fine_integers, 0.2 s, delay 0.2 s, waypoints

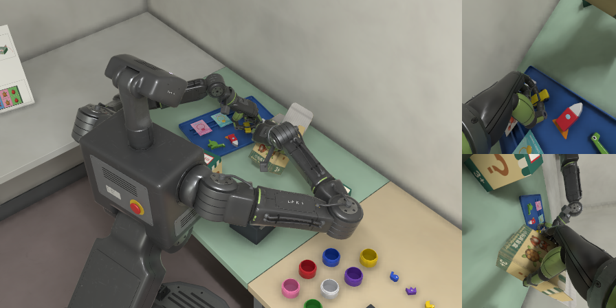R 458 -101 135, 57 -1 -82, 1 100 0, 96, tips 16 -12 123, 22 105 124, 4 100 126, -12 99 122, -29 100 105. L 585 88 17, 0 0 -100, -71 70 -1, 8, tips 18 -30 106, 18 -62 108, 6 -45 62, -10 -43 56, -22 -41 51. Base. Camera -682 -845 1396, 57 45 -69, 61 -79 -2
45846,-10126,13464,140,25377,-80,9600,1587,-1243,12259,2155,10501,12390,428,10006,12579,-1250,9882,12163,-2863,9970,10489,58523,8823,1681,-12062,28980,-70,820,1802,-3049,10610,1797,-6202,10814,610,-4536,6227,-1006,-4321,5565,-2181,-4102,5085,0,0,0

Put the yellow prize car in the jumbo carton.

45816,-10152,13482,24,25081,321,8564,1474,-96,12551,2187,9850,12649,397,9403,12518,-1328,9732,12219,-2886,10138,10399,57846,5149,11833,-13552,28293,-623,0,1765,-3344,10381,1932,-5414,10464,613,-4443,6302,-1019,-4352,5547,-2138,-4102,5080,0,0,5
